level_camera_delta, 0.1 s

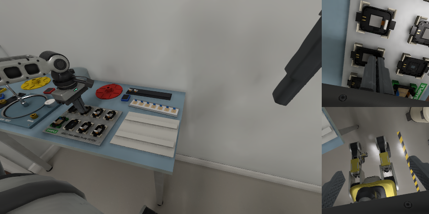R 184 74 81, 0 100 0, 91 0 -42, 110. L -342 370 394, 0 100 0, -24 0 -97, 2. Base. Head 25 42. Camera 407, 0 67 74, 100 0 0

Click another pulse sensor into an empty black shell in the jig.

R500499500 L500497500500500500498 B500500500
